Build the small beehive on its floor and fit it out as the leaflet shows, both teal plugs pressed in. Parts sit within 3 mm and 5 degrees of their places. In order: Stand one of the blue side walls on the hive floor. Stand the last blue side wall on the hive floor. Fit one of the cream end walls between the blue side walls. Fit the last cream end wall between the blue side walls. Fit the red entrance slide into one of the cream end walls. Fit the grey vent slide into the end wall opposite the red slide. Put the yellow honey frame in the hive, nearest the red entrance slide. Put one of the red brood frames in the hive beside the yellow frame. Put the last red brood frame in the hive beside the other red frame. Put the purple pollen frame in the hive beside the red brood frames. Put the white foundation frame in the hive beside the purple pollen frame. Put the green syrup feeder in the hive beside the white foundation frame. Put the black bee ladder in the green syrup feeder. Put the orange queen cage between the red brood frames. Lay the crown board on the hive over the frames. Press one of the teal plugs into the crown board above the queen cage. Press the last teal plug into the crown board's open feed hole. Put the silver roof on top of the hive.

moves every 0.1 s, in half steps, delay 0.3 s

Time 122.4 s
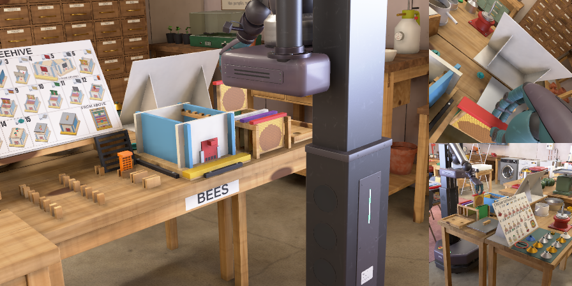C516 R506562675500600501434499575013t514532624i524560625m506560624r490541558l479540552e566439621

R434460390r500501499l500501499e443450430
R432462389e442454425
R433462388500500500500
R432466389
R434474390
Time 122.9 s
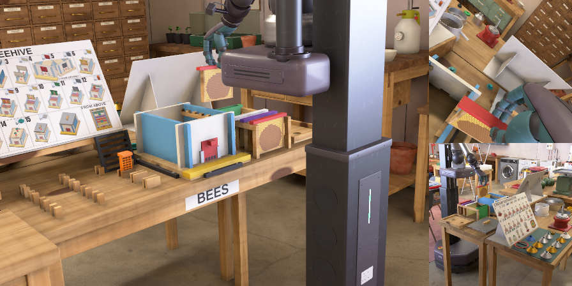C516 R493551655500600501434499575013t514532624i524560625m506560624r490542556l478542551e554427606

R441500401
R453534419
R468556443
R482560468
R492546486
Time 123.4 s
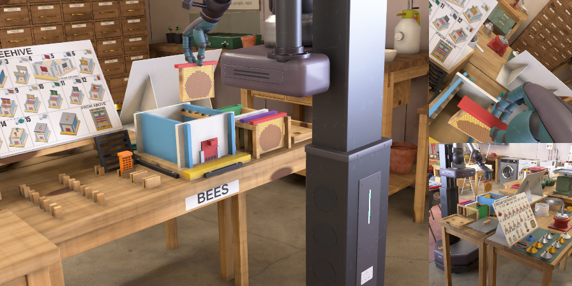C516 R480548633500600501434499575013t514532624i524560625m506560624r490542556l478542551e542422595

hold
hold
hold
R503500499
hold
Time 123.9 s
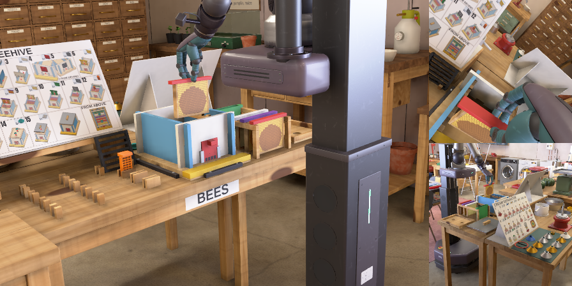C516 R477557629500600501434499575013t514532624i524560625m506560624r490542556l478542551e539428608

R502500501
R502508501505502498500
R503520499510502495500e481520534
R503540497e476540564
R503560497e474562586
